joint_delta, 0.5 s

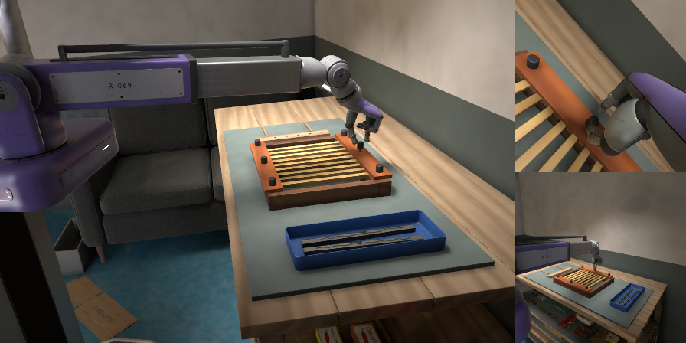R joints -26 85 224 6 -51 -7, 758 379 100, -6 1 -100, 86 51 -5, 6, tips 16 29 121, 15 69 123, 7 33 71, -7 29 66, -17 31 58. Torso joints 686. Base. Camera 663 -749 521, -16 90 -41, 99 14 -7

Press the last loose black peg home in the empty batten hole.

R494512486472517513511t500492501i500505500m500503513r498502511l499500508 B500500500
